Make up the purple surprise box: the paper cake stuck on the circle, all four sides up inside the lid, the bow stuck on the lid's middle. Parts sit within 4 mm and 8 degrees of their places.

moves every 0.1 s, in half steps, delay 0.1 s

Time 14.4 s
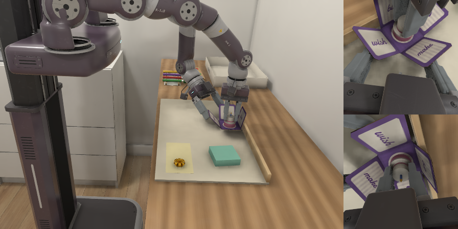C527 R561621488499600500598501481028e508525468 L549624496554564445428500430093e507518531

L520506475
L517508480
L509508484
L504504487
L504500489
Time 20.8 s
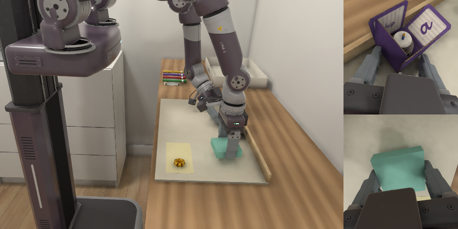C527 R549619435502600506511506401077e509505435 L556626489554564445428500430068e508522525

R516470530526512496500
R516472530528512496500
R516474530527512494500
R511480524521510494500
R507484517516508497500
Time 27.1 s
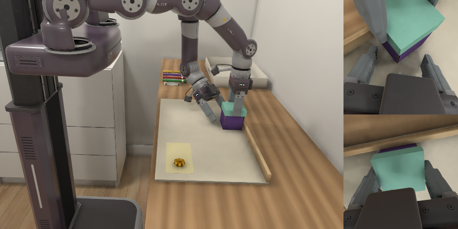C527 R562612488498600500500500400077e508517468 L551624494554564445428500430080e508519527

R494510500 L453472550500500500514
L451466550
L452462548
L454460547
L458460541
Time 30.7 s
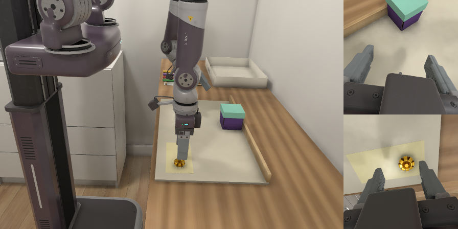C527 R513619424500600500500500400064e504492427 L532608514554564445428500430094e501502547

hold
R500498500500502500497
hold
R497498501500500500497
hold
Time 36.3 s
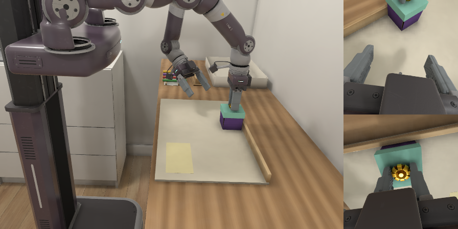C527 R562609488501600500501500400033e508513468 L532608514554564445428500430094e501502547

hold
R496502499500500500515
R496500499
hold
R497494497
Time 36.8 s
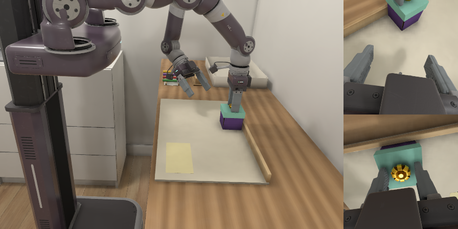C527 R562610488501600500501500400048e508513468 L532608514554564445428500430094e501502547

R497474497
R497452497500500500540
R488438492500500500540
R474434482500500500516
R461432469
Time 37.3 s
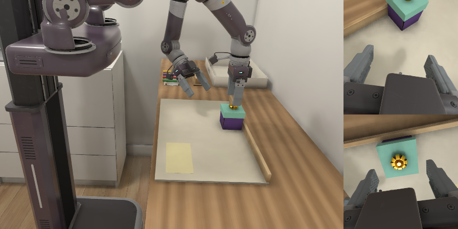C527 R560599487501600500501500400090e506504467 L532608514554564445428500430094e501502547

R451434462
R456448467
R470464476
R485482487
hold
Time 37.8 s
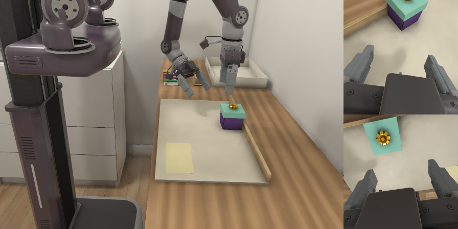C527 R551586479501600501501501400094e500484463 L532608514554564445428500430094e501502547

R498498499
hold
hold
hold
hold
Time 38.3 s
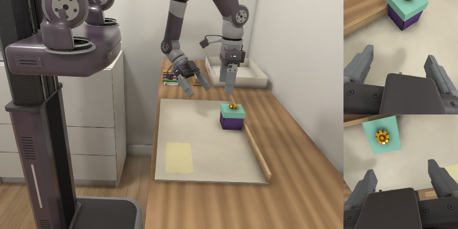C527 R550586479501600500501500400094e500484462 L532608514554564445428500430094e501502547

hold
hold
hold
hold
hold
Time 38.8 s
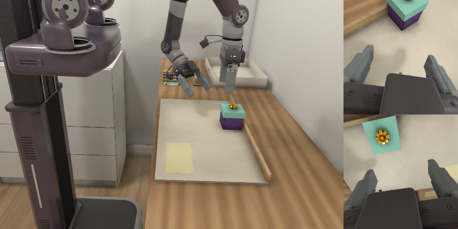C527 R551586479501600500501500400094e500484462 L532608514554564445428500430094e501502547

done
